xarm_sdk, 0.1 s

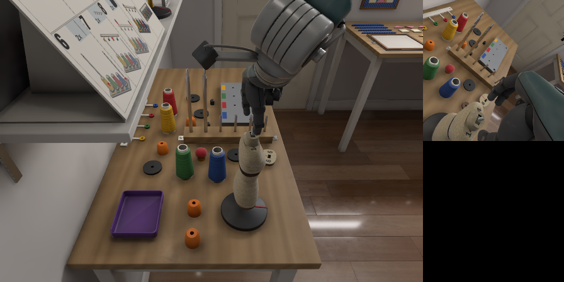R 467 -298 294, -5 -3 -100, 22 -98 2, 47, tips 15 16 124, 24 78 125, 7 78 125, -10 40 66, -21 39 59. Base. Camera 475 139 591, 13 -76 -63, -99 -16 -1
arm.set_servo_cartesian([466.8, -298.0, 293.9, 179.1, 3.1, 12.7])
arm.set_gripper_position(413)
arm.move_thumb(14.9, 16.0, 124.2)
arm.move_index(23.9, 77.7, 125.4)
arm.move_middle(6.6, 77.6, 124.8)
arm.move_ring(-9.8, 40.4, 65.8)
arm.move_little(-21.1, 39.3, 59.2)
base.move(0.0, 0.0, 0.0)

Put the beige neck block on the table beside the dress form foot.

arm.set_servo_cartesian([466.3, -298.0, 292.8, 179.3, 3.0, 12.3])
arm.set_gripper_position(415)
arm.move_thumb(15.0, 16.5, 124.2)
arm.move_index(23.9, 78.0, 125.3)
arm.move_middle(6.6, 77.1, 124.7)
arm.move_ring(-9.8, 40.4, 65.5)
arm.move_little(-20.9, 39.2, 59.3)
base.move(-0.1, -0.1, 0.0)
